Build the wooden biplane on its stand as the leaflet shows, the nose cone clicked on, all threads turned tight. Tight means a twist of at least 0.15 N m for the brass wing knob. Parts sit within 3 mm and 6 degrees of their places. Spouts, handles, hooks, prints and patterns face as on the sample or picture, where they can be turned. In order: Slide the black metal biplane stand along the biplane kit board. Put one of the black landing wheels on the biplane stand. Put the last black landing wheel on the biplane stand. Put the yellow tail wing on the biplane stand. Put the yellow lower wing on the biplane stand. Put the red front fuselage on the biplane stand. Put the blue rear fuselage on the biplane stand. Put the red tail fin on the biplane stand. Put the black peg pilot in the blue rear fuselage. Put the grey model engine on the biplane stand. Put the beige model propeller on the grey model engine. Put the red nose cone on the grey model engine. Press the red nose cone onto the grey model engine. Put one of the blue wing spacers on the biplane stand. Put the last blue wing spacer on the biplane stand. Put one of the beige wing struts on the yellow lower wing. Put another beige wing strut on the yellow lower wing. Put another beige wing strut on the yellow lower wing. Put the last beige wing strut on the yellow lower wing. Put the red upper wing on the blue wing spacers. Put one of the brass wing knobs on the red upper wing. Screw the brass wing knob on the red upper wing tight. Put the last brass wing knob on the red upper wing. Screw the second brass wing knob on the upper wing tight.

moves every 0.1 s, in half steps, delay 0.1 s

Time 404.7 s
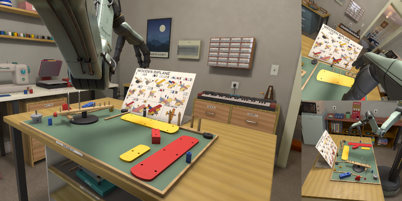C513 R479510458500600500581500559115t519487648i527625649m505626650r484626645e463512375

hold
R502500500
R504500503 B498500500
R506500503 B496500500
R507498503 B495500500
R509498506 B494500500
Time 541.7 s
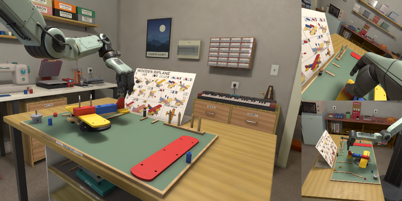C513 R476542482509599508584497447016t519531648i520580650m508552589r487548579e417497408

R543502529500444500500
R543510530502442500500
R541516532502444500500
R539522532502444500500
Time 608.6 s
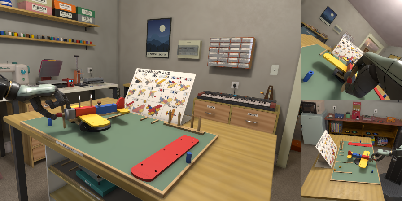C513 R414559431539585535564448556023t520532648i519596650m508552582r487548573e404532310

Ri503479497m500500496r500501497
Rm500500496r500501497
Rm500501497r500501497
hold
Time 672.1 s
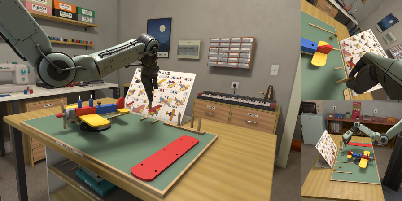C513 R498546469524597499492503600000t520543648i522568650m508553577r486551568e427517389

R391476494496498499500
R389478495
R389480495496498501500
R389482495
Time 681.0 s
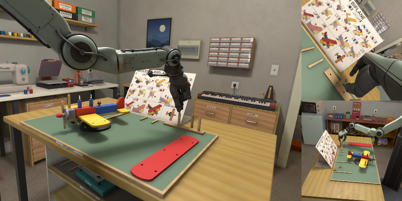C513 R539557465519598492541500591014t519533648i521579650m508552589r486548579e447501394

R500524500
R502532500
R500532500
R500528500
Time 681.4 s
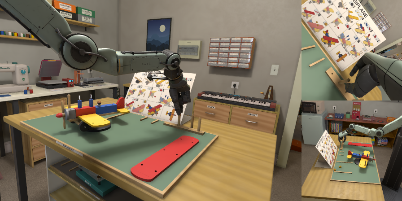C513 R539562465519598492541500591014t519533648i521579650m508552589r486548579e448501395

R498524500
hold
R500504500
R500500500
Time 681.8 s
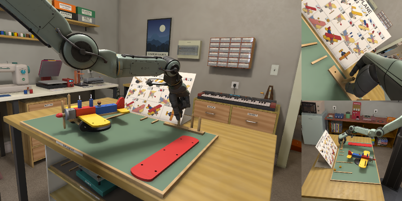C513 R539566465519598492541500591014t519533648i521579650m508552589r486548579e448501395

hold
Ri500497500
Rt500504501i501494500
Ri501494500
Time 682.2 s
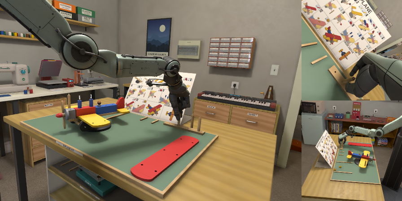C513 R539567465519598492541500591013t519533648i521577651m508552589r486548579e448501395

Rt500505500i501493500
Rt500506500i500494500
Rt500506500i500494500
Rt500505500i501493500
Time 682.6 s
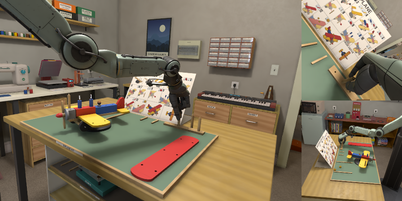C513 R539567465519598492541500591002t520540649i521569651m508552589r486548579e448501395

Rt500503499i501496499
Rt501507498i502492497m500500498r500500499
Rt501511496i502489495m500499496r500500496
Rt501515495
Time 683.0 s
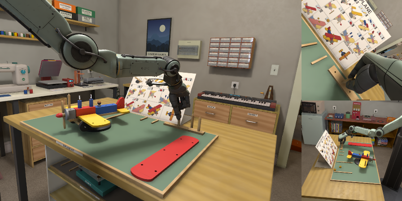C513 R539566465519598492541500591001t519539650i522565651m508552589r486548579e448501395

Rt501511497i500494497m500500496r500500496
Rt502508498i501492497m500500496r500500497
Ri501490496m500500496r500500497
Rm500500496r500501497
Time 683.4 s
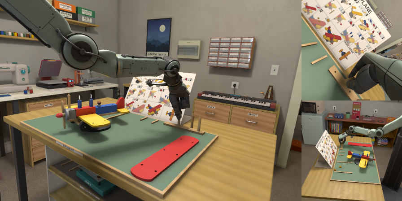C513 R539567465519598492541500591000t519542649i522568651m508552583r486548574e448501395

R500496500
R500484500t502509498m500500496r500501497
R498472500m500501497r500501497
R480460498500498500500t502509497
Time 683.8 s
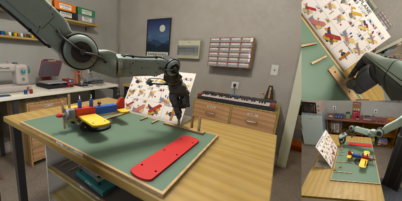C513 R539564465519598492541500591000t519541649i522568650m508552578r486550570e447501394

R462452497t502510497i502490497m500501498r500501498
R446452496498498498500i502489497m500501499r500502499
R429458497498496498500t502511497i502488496m500501499
R417464497498496500500
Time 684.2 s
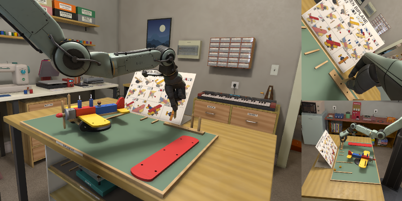C513 R530554464521597492539499592000t519542648i522568651m508554576r486552568e438510391

R409466497498494500500
R399468497498492500500
R392470500498492500500
R392474502498492500500
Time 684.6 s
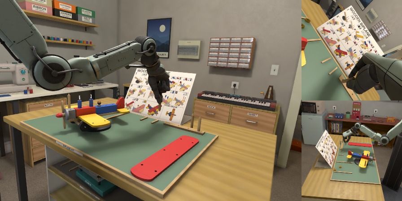C513 R509546464523597493534499594000t519542649i522567650m508554576r486552568e424519387

R391478504500490502500
R391482504500490502500
R391484506498490502500
R389488508498490502500
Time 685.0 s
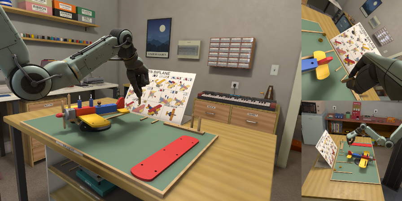C513 R485541465524597495528498596000t519542649i522567650m508554576r486552568e412525383

R388490511500490502500
R390492512500490502500
R392496514498490502500
R391500516497488504500
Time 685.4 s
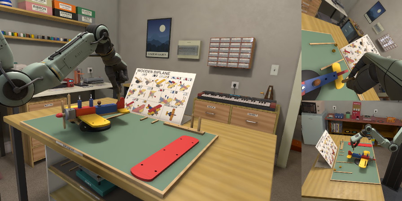C513 R464539467525597496521499598000t519542649i522567650m508554576r486552568e404528380

R391502518499488504500
R393506518499490504500
R392512520499490504500t504511497
R398518524501490504500
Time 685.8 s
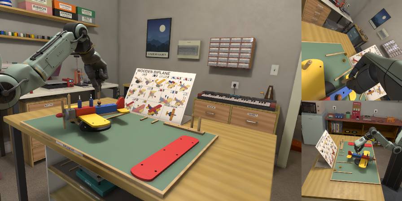C513 R437540471524597497512500599000t519542649i522567650m508554576r486552568e394530376

R414526523501492504500
R434530518499494504500
R461528511499496504500
R485522505
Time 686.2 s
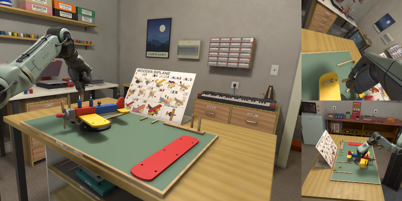C513 R420545476522598498507500600000t521541649i522567650m508554576r486552568e390530374

R496516501
R500512500
Rt501511497
hold
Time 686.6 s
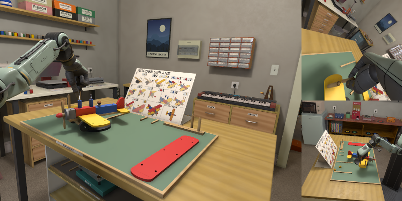C513 R418549476521598498507501600000t521541649i522567650m508554576r486552568e389531373

hold
R500500500
R498502500498500498500
R498504500497500495500
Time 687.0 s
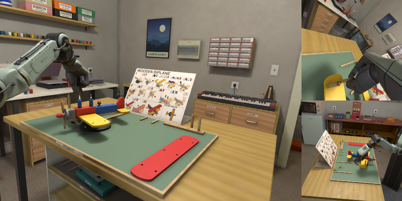C513 R418549476521598498507501600000t520541649i522567650m508554576r486552568e389531373

R498506500497500495500
R500506500
R500506500498500498500
R500506500
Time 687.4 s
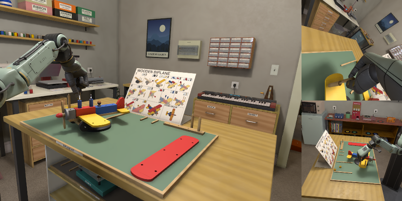C513 R418550476524597496507502600000t520541649i522567650m508554576r486552568e389531373

R500506500
R500506500
R500506500
R500506500
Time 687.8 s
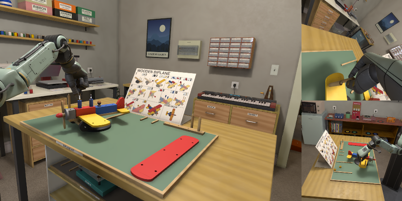C513 R418552476524597496507503600000t520541649i522567650m508554576r486552568e389531372

hold
hold
hold
Rt501506498i501494498
Rt501500500i500499500
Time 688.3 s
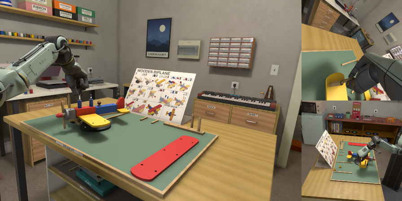C513 R418552476524597496507503600000t520541649i522568650m508554576r486552568e389531372

Rt500499500i500501500
hold
Rt500499500i500501500
Rt500499500
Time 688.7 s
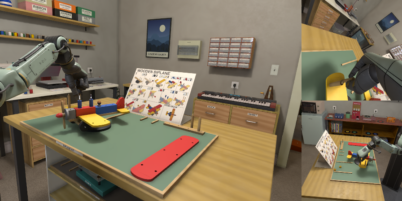C513 R418552476524597496507503600003t520539649i522569651m509554576r486552568e389531372

Rt500495500i499505500m500500501r500500501
Rt500492500i499509499m500500502r500498505
Rt500494500m500498508r500499506
Rt499498500m500499505r500499506
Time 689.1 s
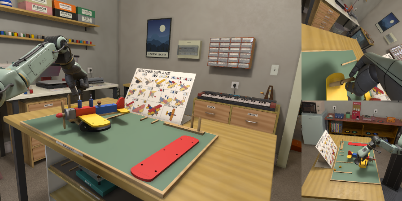C513 R418552476524597496507503600013t520533649i521577650m509553579r486550572e389531372

Rm499499508r500499506
Rt500501500m499500506r500498505
Rt500501500m500500506r500498504
Rr500499502
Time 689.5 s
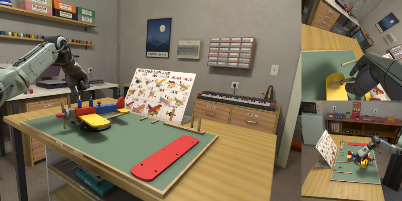C513 R418552476524597496507503600013t519533649i521579650m508552588r486549579e389531372

Rm500500502
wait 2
R496488501
R496472499
R507454493500500498500
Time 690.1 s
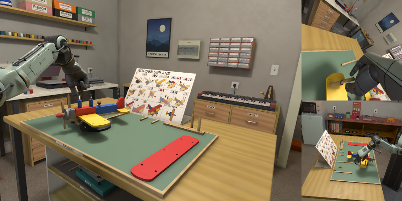C513 R418550476524597496507503600013t519534649i521579650m508552590r486548580e389531373

R525446484501502496500
R558458474501506492500
R584476467502508490500
R596490467504508491500
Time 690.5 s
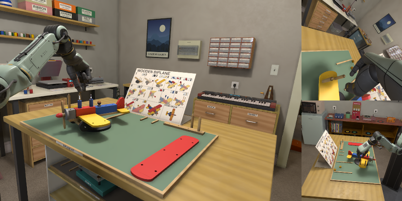C513 R427541472528596496510501600013t519534649i521579650m508552590r486548580e391530374

R597498469502508490500
R599502472502510490500
R600504476502510490500
R602508478501508492500
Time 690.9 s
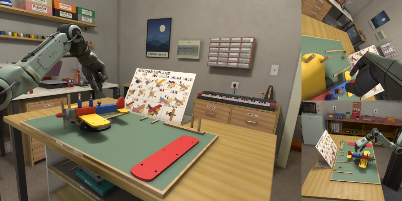C513 R446540466533594497515498599013t519534649i521579650m508552590r486548580e394530373

R603508481501508492500
R603508483501510492500
R603508485501510492500
R602510489501508494500
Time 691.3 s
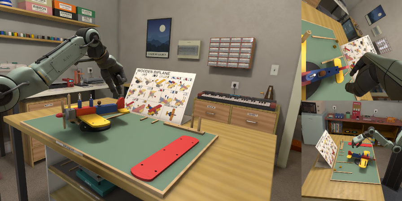C513 R469542461538592495522496598013t519534649i521579650m508552590r486548580e399530374

R603510491501508494500
R605510493501508494500
R605510495499508496500
R604510499499508496500
